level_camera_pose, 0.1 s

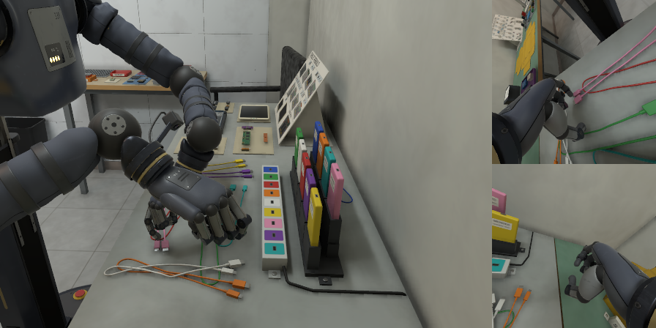R -31 352 461, 30 96 -1, 85 -27 -46, 11, tips 18 28 106, 18 66 108, 6 44 74, -10 40 66, -22 39 60. L -149 490 672, 20 96 -20, 95 -14 27, 42, tips 15 -8 118, 15 -87 120, 6 -43 74, -10 -40 66, -21 -39 60. Base. Camera 1265, 0 44 90, 100 -1 0
R492588365530596499585473454011t500500500i500500500m500500500r500500500l500500500 L463623418520596480595486527042t500500500i500500500m500500500r500500500l500500500 B500500500

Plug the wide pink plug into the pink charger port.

Rr500500499l501500500 L463625418521595479595485527043t500500501r500500499l501500499
